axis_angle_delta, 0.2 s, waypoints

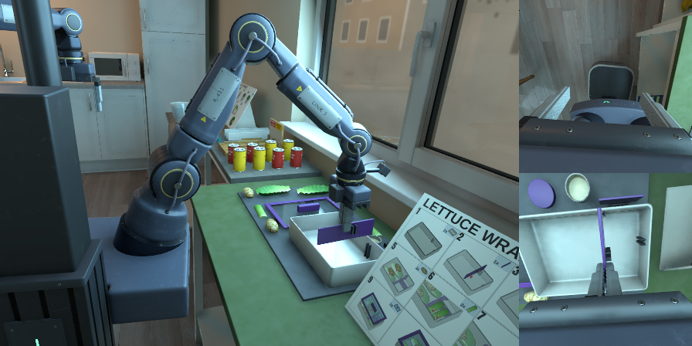R 10 -618 121, 1 -5 -100, -99 -14 0, 3. L 367 82 344, 0 0 -100, 0 -100 0, 110. Base. Camera -677 -254 530, 92 -18 -35, -18 -98 5

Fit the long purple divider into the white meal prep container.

right position: -0.1 0.0 0.0; rotation: 0.29 0.08 -0.95 0.2; gripper: 0.0
left rotation: -0.88 -0.47 0.06 0.1
